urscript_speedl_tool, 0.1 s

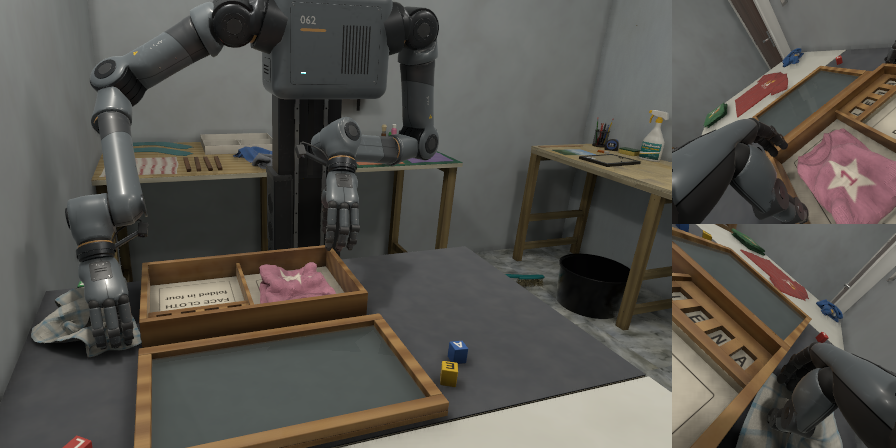R -372 522 783, 4 100 -2, 45 -3 -89, 36, tips 17 21 124, 26 73 125, 6 73 125, -15 73 121. L 4 402 992, -11 99 -2, -19 0 98, 76, tips 17 0 124, 28 -93 125, 6 -93 124, -17 -93 121. Base. Camera 541, 1 36 93, 100 -4 0

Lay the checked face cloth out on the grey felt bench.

speedl(in_tool([-0.002, 0.001, 0.022, 0.00, 0.00, 0.00]), a=5) # right
rq_move(160) # right
set_thumb([0.000, 0.000, 0.000]) # right
set_index([0.000, 0.000, 0.000]) # right
set_middle([0.000, 0.000, 0.000]) # right
set_ring([0.000, 0.000, 0.000]) # right
speedl(in_tool([0.000, 0.000, 0.000, 0.00, 0.00, 0.00]), a=5) # left
rq_move(53) # left
set_thumb([0.000, 0.000, 0.000]) # left
set_index([0.000, 0.000, 0.000]) # left
set_middle([0.000, 0.000, 0.000]) # left
set_ring([0.000, 0.000, 0.000]) # left
set_base([0.000, 0.000, 0.00])
